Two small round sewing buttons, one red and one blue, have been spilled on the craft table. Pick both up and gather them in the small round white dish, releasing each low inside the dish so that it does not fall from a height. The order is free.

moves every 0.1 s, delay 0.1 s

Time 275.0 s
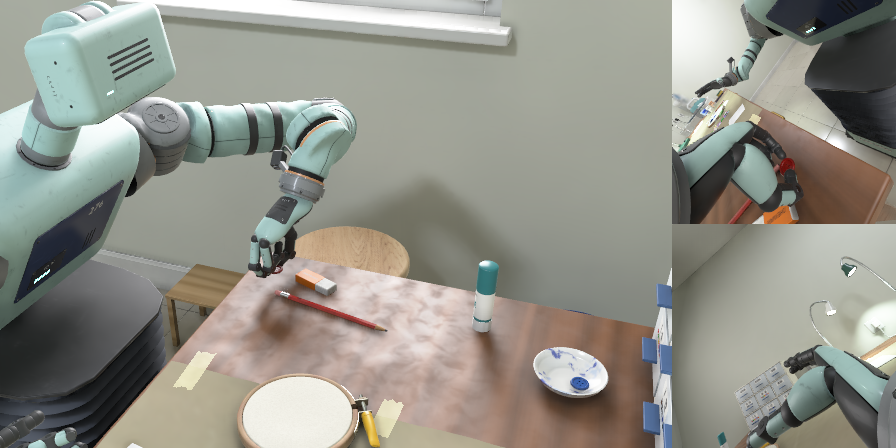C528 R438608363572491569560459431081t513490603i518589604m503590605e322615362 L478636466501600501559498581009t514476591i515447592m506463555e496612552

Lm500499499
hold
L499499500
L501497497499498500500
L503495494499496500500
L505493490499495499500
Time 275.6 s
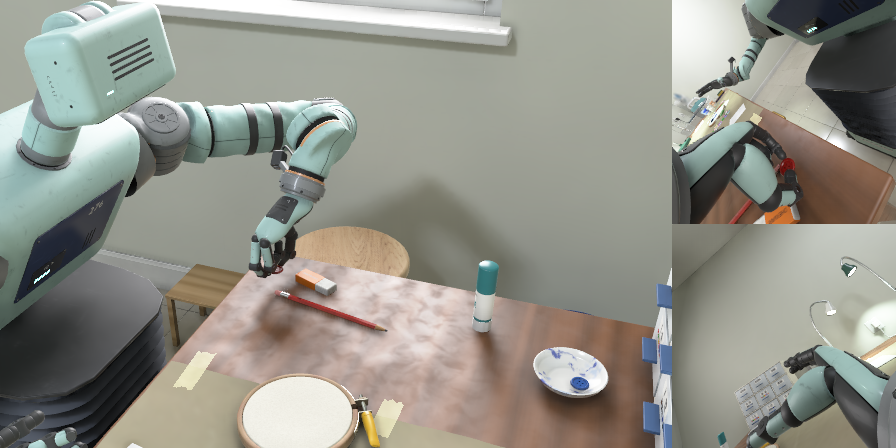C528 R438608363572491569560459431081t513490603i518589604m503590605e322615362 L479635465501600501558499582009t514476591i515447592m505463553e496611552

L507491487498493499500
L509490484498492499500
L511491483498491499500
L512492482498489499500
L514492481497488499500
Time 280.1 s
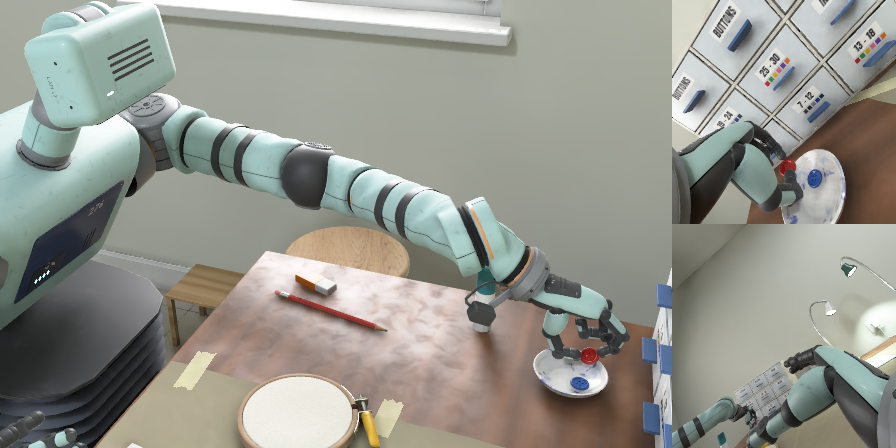C528 R438608363572491569560459431081t513490603i518589604m503590605e322615362 L574631412531595492408532523009t514476591i515447592m505462553e491603478

hold
hold
hold
L498500503
L498502504
L497504504
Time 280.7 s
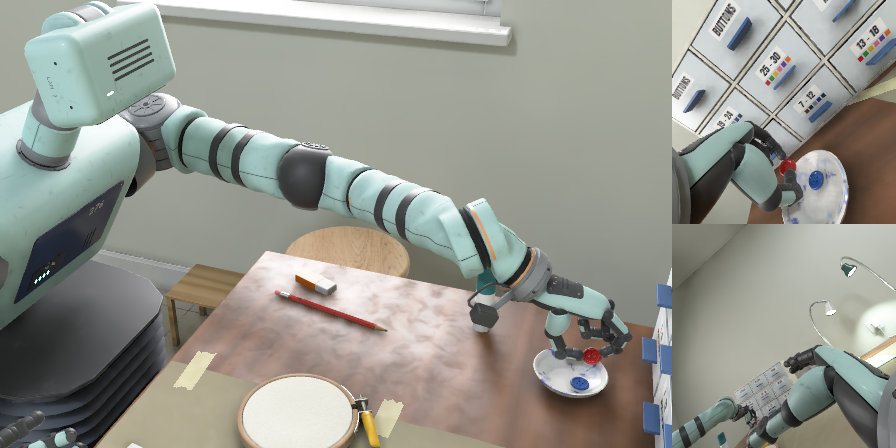C528 R438608363572491569560459431081t513490603i518589604m503590605e322615362 L574631412532594493408533522009t514476591i515447592m505462553e490602478

L497505504499500500500
L497506503
L497506503
L498504504
L498502503t501496499i501504498
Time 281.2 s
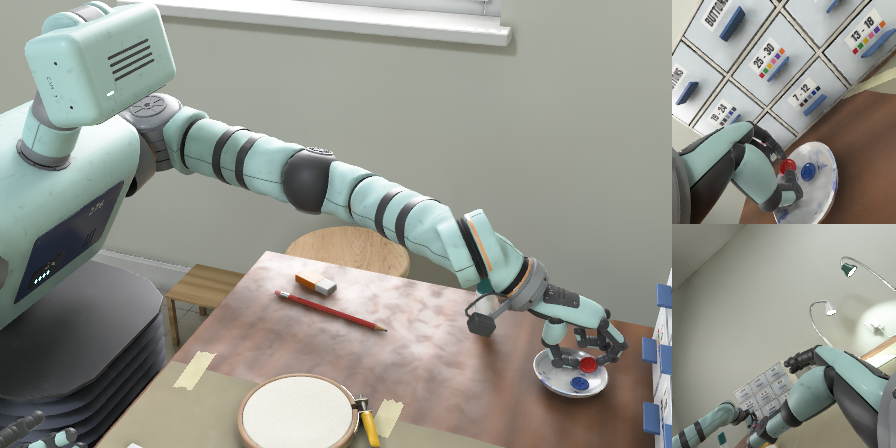C528 R438608363572491569560459431081t513490603i518589604m503590605e322615362 L574635412532594492408533522009t514476591i515447592m505462553e492605480

Lt500499499i500502499
Lt500501500i500499500
Lt500502500i500498500
Li500498500
Lt499500500i500498500m500501503
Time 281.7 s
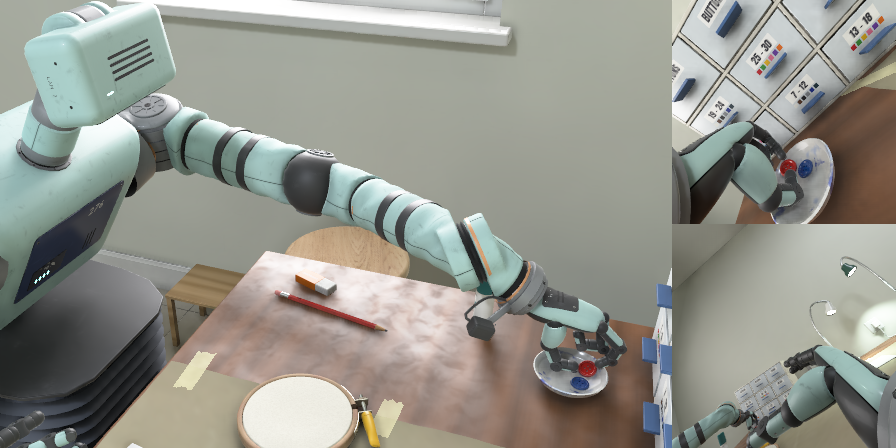C528 R438608363572491569560459431081t513490603i518589604m503590605e322615362 L574636412532594492408533522010t514477591i515446592m505462553e492606480

Lt500499500m500501506
Lm500501506
Lm500500505
Lm500500504
hold
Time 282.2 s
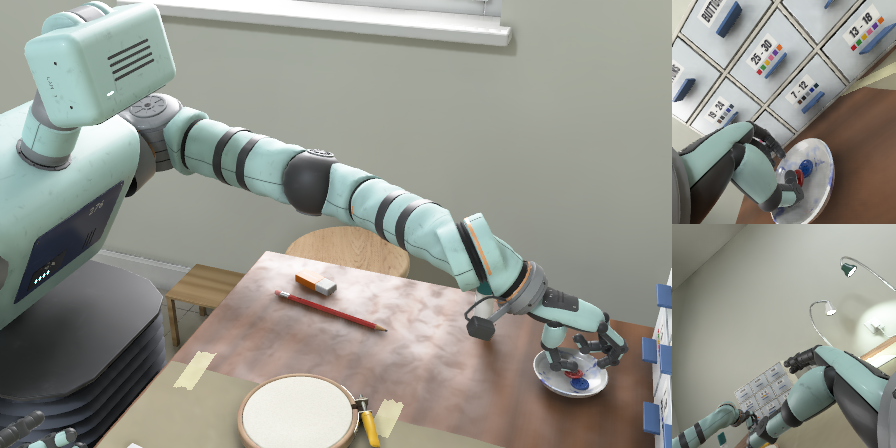C528 R438608363572491569560459431081t513490603i518589604m503590605e322615362 L574636412532594492408533522011t514477591i515444592m505464559e492606480

L497498504
L496498504
hold
L498499503
hold
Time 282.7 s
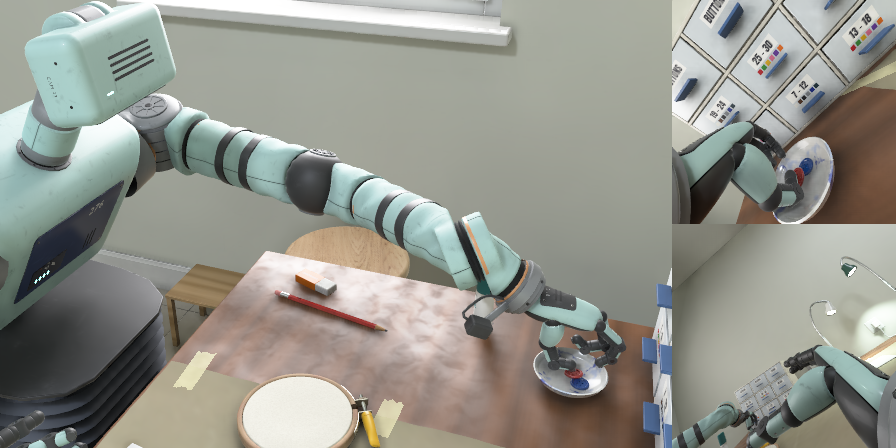C528 R438608363572491569560459431081t513490603i518589604m503590605e322615362 L574636413532594492408533522011t514477591i515444592m505464562e493607482

hold
L497494503499500500500
L496489503498500500500
L494485503496500499500
L491482503494500499500t500503500i500497500
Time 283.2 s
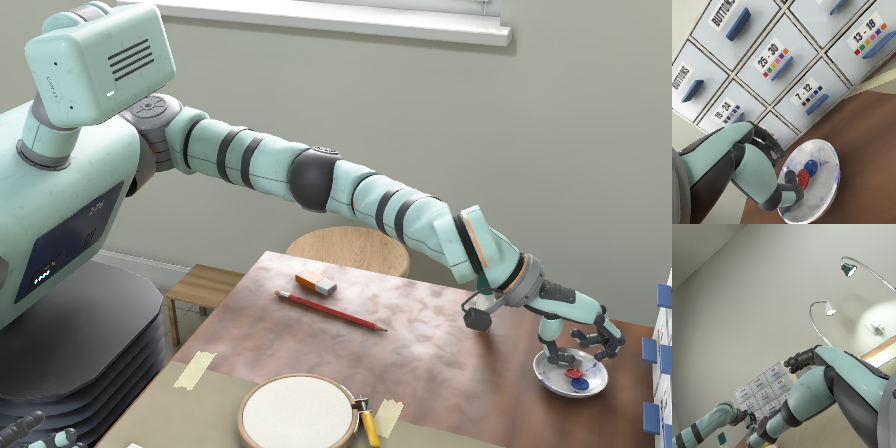C528 R438608363572491569560459431081t513490603i518589604m503590605e322615362 L573633413532594490408533521011t514477591i515444592m505464562e494606483

L489479504492500499500t499506501i499494500e509499519
L485477505489499498500t500502500i500498500
L481476505487499498500t499506500i499494500
L479476505485499498500t497510500i498490500
L477477504483499498500t499514505i498485506
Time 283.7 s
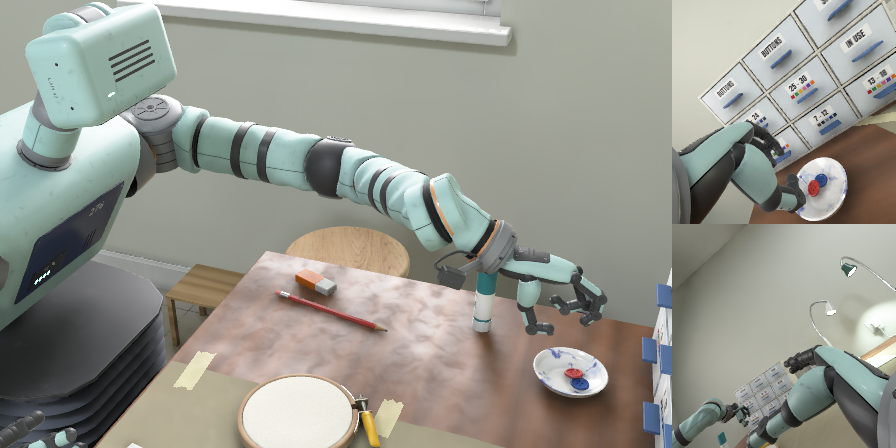C528 R438608363572491569560459431081t513490603i518589604m503590605e322615362 L565622414536589473409540513019t514483591i514439592m505464562e499607496

L476478504482499498500t500515510i499483512
L475478504482499498500t501513511
L475479503482499497500
L476480503483498497500t500504503e500509511
L478481503484498498500i500500501
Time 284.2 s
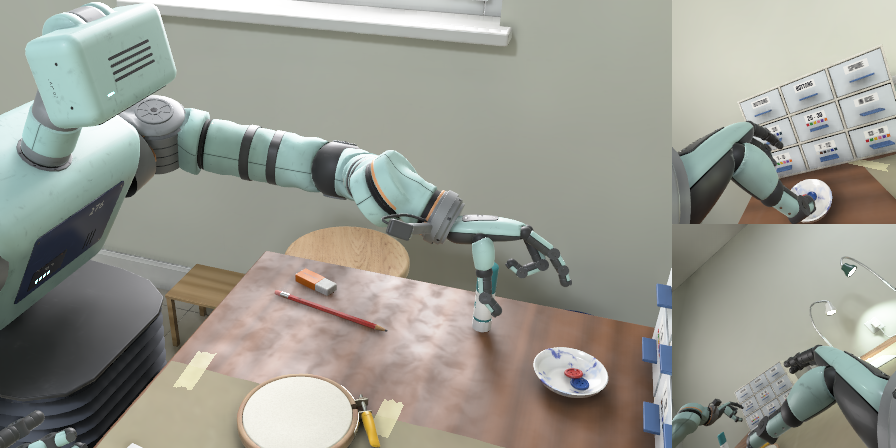C528 R438608363572491569560459431081t513490603i518589604m503590605e322615362 L554611415540576448411545498047t513501603i512419603m505464562e502614507

L481483503486499498500
L484487502489500498500
L488489502491500499500
L491492502494499499500
L495495501497499499500
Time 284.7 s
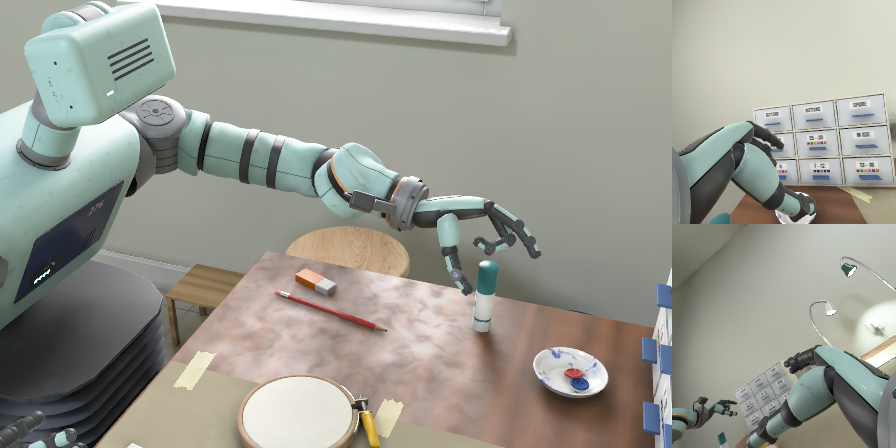C528 R438608363572491569560459431081t513490603i518589604m503590605e322615362 L544602416543559432413546484048t513502604i512419604m505464562e501618510

L498497501499500500500
hold
hold
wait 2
L501498500
hold
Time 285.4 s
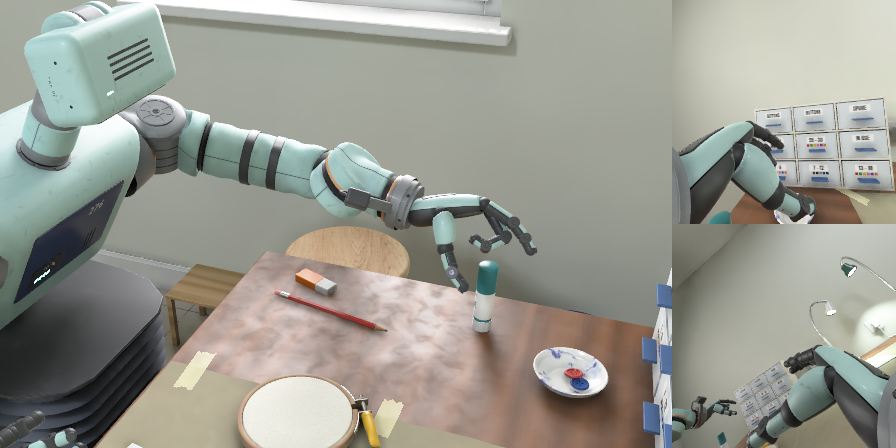C528 R438608363572491569560459431081t513490603i518589604m503590605e322615362 L544602416544558431413546483048t513502603i512419604m505464562e501619510

L500499501
hold
hold
hold
hold
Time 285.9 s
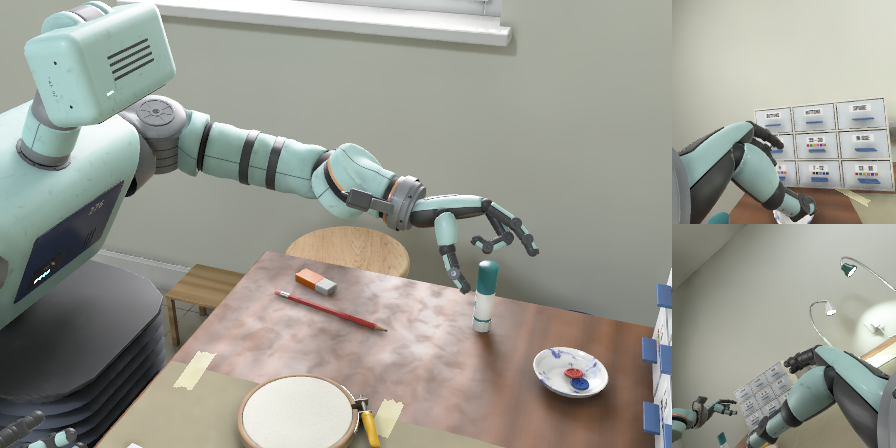C528 R438608363572491569560459431081t513490603i518589604m503590605e322615362 L544602416544558431413546483048t513502603i512419604m505464562e501618510

hold
L499498501
hold
hold
hold
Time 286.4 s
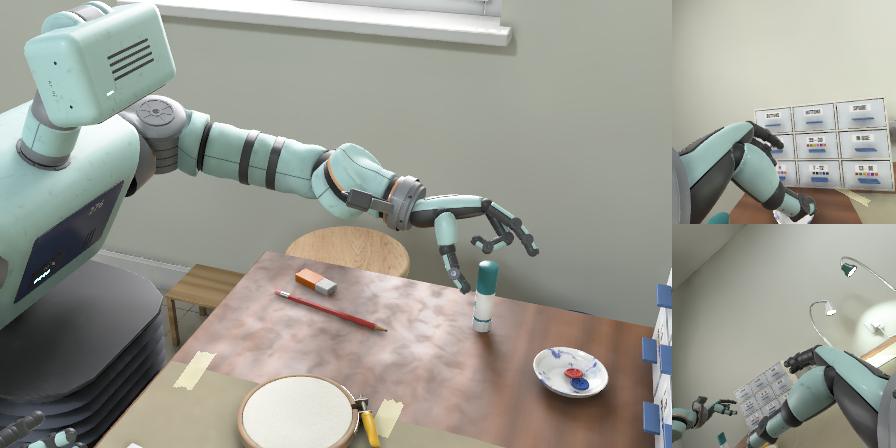C528 R438608363572491569560459431081t513490603i518589604m503590605e322615362 L544602416544558431413546483048t513502603i512419604m505464562e501618510

done
